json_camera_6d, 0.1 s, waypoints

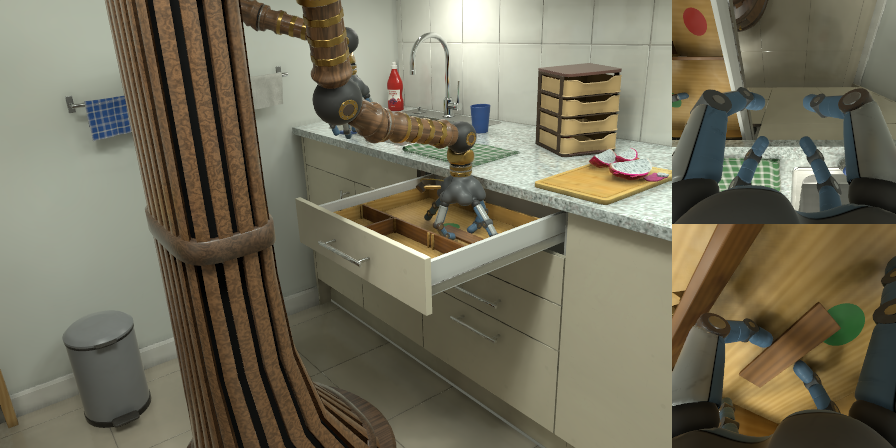R 352 33 1630, 8 93 35, 86 -25 45, 49, tips 0 -34 164, 146 0 158, 0 34 163, -146 0 158. L 51 -310 1917, 7 93 35, -97 -1 23, 80, tips 0 50 179, 50 0 179, 0 -50 179, -50 0 178. Base. Camera 1413, -8 -93 -35
{"right": {"position": [0.352, 0.033, 1.630], "rotation": [-0.508, -0.267, 0.819, 0.857, -0.249, 0.451], "gripper": 0.049, "thumb": [0.000, -0.034, 0.164], "index": [0.146, 0.000, 0.158], "middle": [0.000, 0.034, 0.163], "ring": [-0.146, 0.000, 0.158]}, "left": {"position": [0.051, -0.310, 1.917], "rotation": [-0.222, 0.359, -0.907, -0.972, -0.010, 0.234], "gripper": 0.080, "thumb": [0.000, 0.050, 0.179], "index": [0.050, 0.000, 0.179], "middle": [0.000, -0.050, 0.179], "ring": [-0.050, 0.000, 0.178]}, "base": [0.000, 0.000, 0.000]}

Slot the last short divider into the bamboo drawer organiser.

{"right": {"position": [0.352, 0.037, 1.631], "rotation": [-0.508, -0.267, 0.819, 0.857, -0.248, 0.451], "gripper": 0.049, "thumb": [0.000, -0.035, 0.164], "index": [0.145, 0.000, 0.158], "middle": [0.000, 0.035, 0.163], "ring": [-0.146, 0.000, 0.158]}, "left": {"position": [0.051, -0.310, 1.918], "rotation": [-0.222, 0.359, -0.907, -0.972, -0.011, 0.234], "gripper": 0.080, "thumb": [0.000, 0.049, 0.179], "index": [0.049, 0.000, 0.179], "middle": [0.000, -0.049, 0.179], "ring": [-0.049, 0.000, 0.178]}, "base": [0.000, 0.000, 0.000]}
